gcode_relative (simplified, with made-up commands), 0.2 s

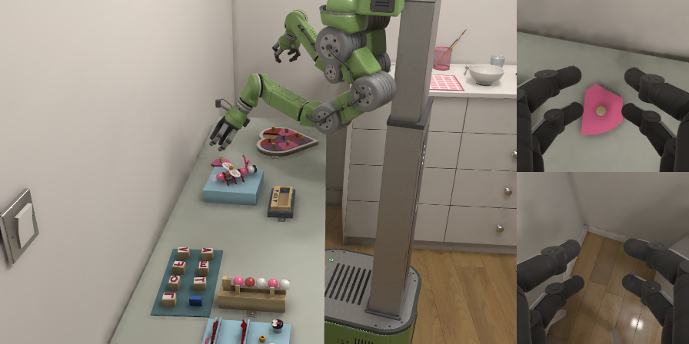R 507 -559 213, 37 -53 -77, -82 -57 0, 35, tips 18 -26 146, 18 26 146, -18 26 147, -18 -26 147. L 516 147 88, 53 24 -81, 41 -91 0, 36, tips 18 25 146, 18 -26 146, -18 -26 147, -18 26 147. Base. Camera -287 1802 899, 33 -83 -45, -93 -36 -1

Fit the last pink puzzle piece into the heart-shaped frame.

T1 G91 G1 X0.0 Y0.0 Z0.0 A0.0 B0.0 C0.0 S35.3
T2 G91 G1 X-1.2 Y-0.1 Z-19.2 A0.0 B0.0 C0.0 S27.6
T2 M100 (thumb) 0.0 -2.0 0.0
T2 M100 (index) 0.0 2.0 0.0
T2 M100 (middle) 0.0 2.0 0.0
T2 M100 (ring) 0.0 -2.6 0.0
